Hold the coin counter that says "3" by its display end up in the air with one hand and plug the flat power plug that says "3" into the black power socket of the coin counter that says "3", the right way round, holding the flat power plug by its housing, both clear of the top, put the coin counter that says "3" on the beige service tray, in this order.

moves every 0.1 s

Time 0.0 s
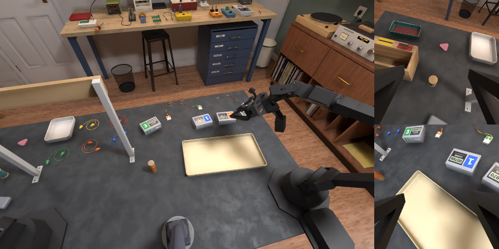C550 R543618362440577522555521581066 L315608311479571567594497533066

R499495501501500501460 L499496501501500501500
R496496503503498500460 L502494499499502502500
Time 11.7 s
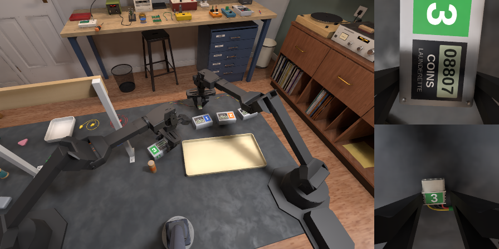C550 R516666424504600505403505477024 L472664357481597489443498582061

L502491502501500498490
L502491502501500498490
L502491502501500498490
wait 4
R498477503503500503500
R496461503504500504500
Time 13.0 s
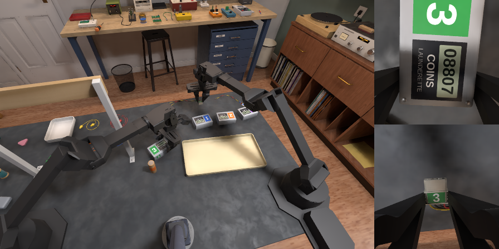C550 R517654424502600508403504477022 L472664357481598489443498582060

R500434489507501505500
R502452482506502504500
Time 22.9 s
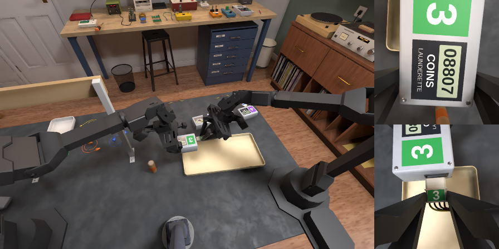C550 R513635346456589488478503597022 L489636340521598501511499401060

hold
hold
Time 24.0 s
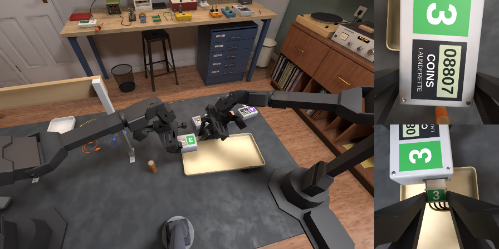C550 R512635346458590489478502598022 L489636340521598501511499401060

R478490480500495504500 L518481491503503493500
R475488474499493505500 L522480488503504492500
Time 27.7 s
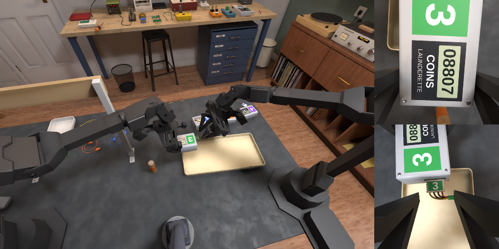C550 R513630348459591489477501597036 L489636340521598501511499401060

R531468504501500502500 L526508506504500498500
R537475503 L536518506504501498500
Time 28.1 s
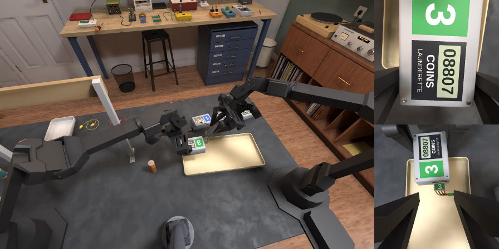C550 R524624349459591489477501597036 L499645342520598504511502401060

R538483503 L539527508
R531485502 L530526507504500498500
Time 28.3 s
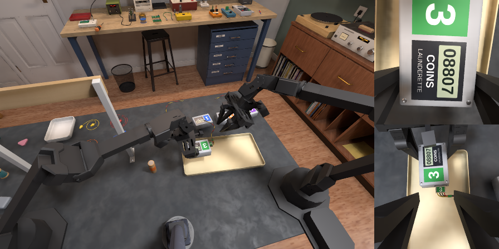C550 R530622349459591489477501597036 L505651343520598505510503401060

R523487502 L521525506
R514490500 L512522505502500498500
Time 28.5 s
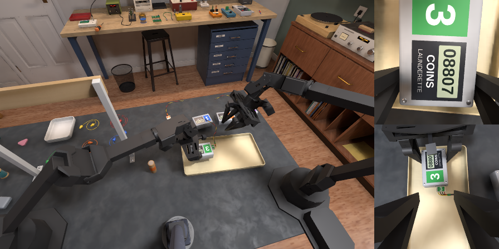C550 R534621350459591489477501597036 L507658343519598506510504401060

L507519504502500499500
L504511503
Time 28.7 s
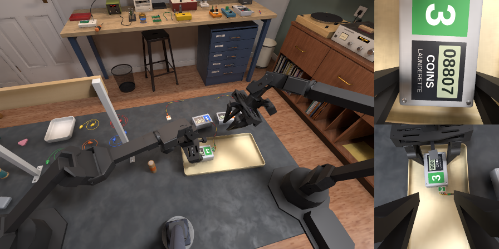C550 R535621350459591489477501597036 L507662344519598506510504401060

L503503502
L502498501501500498500
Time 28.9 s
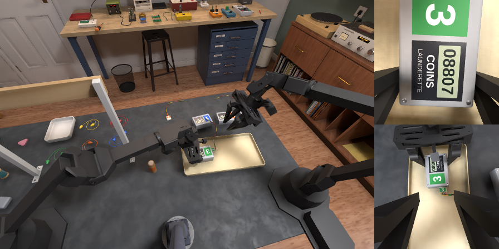C550 R535621350459591489477501597036 L508663344519598506510504401060

hold
hold
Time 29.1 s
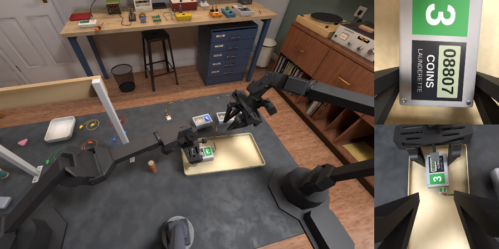C550 R535621350459591489477501597036 L508663344520598506510504401060

L501496500501500499510
hold
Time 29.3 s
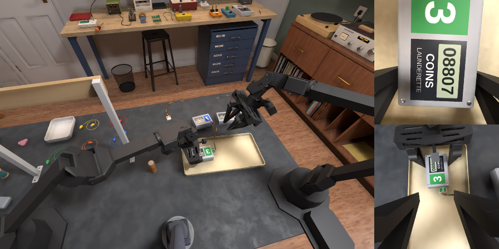C550 R535621350459591489477501597036 L508664344519598506510504401066

L502494501
hold
L502483501
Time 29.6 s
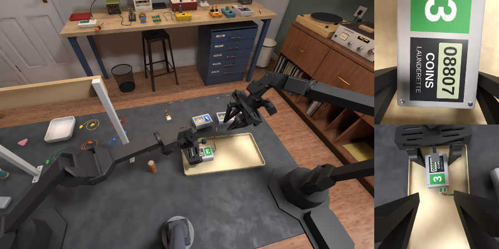C550 R535621350459591489477502597036 L507664344519598506510504401066

L502468501502501496500
L501451502503501495500
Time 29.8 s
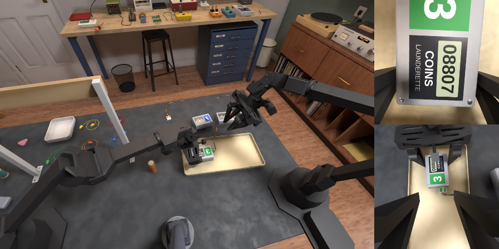C550 R535621350459591489477502597036 L507664344518598506510504401066

L500435503504500493500
L498422503
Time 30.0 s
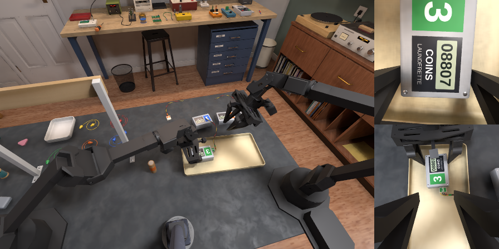C550 R535621350459591489477502597036 L507660344519598506510504401066

L496419502504499493500
L495423502
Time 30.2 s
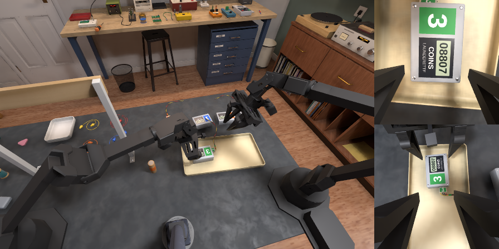C550 R535621350459591489477502597036 L506652344520598507510505401066

L496431502
L498443502504499494500
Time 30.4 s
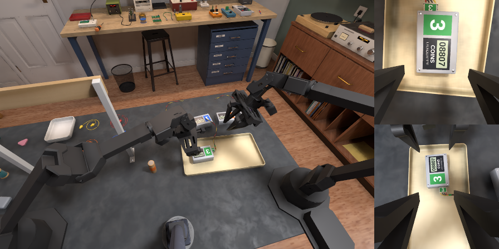C550 R535621350459591489477502597036 L505644344521598507510505401066

L499457502
L500465502
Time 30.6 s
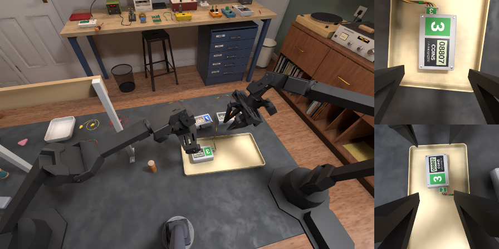C550 R535621350459591489477502597036 L504641343521597507511505401066

L501469502
hold
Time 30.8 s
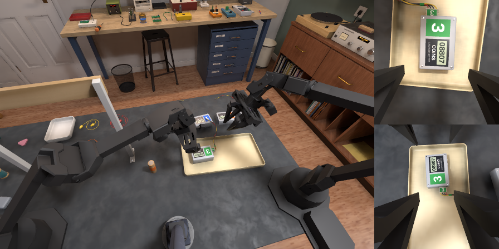C550 R535621350459591489477502597036 L504640344522597508511506401066

hold
hold
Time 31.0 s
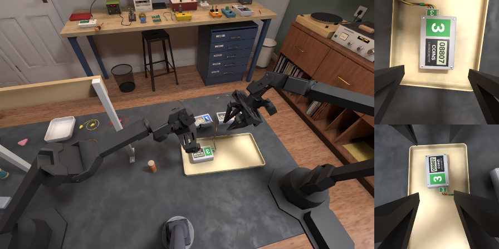C550 R535621350459591489477502597036 L504640344522597508511506401066

hold
hold
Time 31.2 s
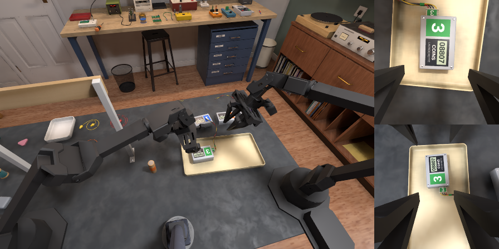C550 R535621350459591489477502597036 L504640344522597508511506401066

hold
hold
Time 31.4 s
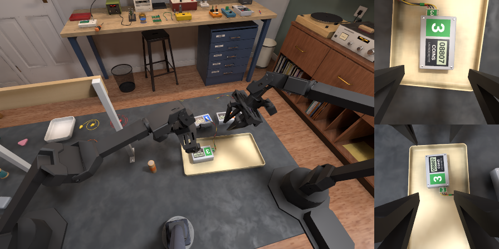C550 R535621350459591489477502597036 L504640344522597508511506401066

hold
hold
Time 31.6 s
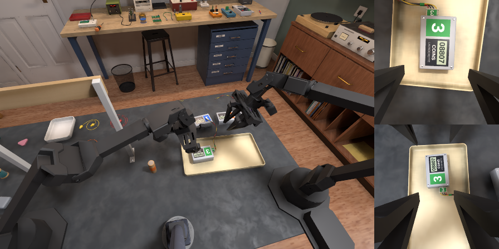C550 R535621350459591489477502597036 L504640344522597508511506401066

done
